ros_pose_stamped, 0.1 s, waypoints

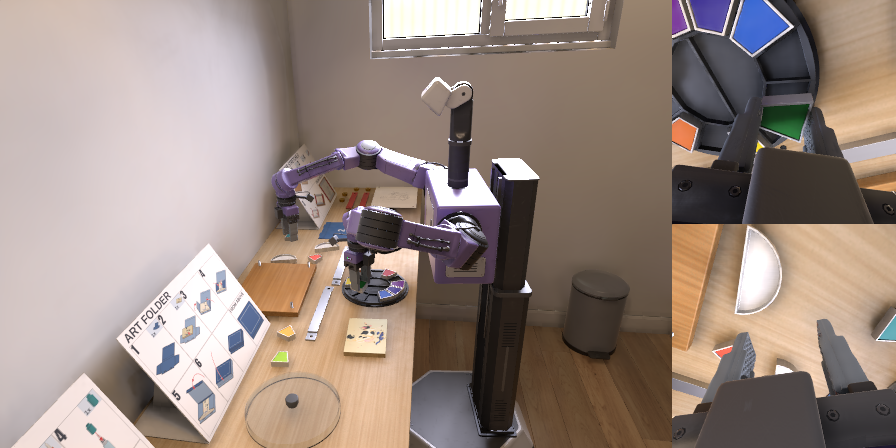R 615 -200 92, 0 0 -100, 54 -84 0, 60. L 346 91 59, -1 0 -100, 58 81 -1, 42. Base. Camera 281 1330 816, 10 -91 -41, -100 -8 -6
right_pose: {position: {x: 0.6154, y: -0.1996, z: 0.0916}, orientation: {x: -0.959, y: -0.284, z: -0.002, w: 0.001}}
right_gripper: {position: 0.0595}
left_pose: {position: {x: 0.3457, y: 0.0907, z: 0.0587}, orientation: {x: -0.306, y: -0.952, z: 0.002, w: 0.003}}
left_gripper: {position: 0.0415}
base: {forward: 0.0000, left: 0.0000, turn_left: 0.000}

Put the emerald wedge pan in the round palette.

right_pose: {position: {x: 0.6153, y: -0.1994, z: 0.0916}, orientation: {x: -0.959, y: -0.284, z: -0.005, w: 0.002}}
left_pose: {position: {x: 0.3456, y: 0.0929, z: 0.0286}, orientation: {x: -0.305, y: -0.952, z: 0.002, w: 0.003}}
left_gripper: {position: 0.0316}
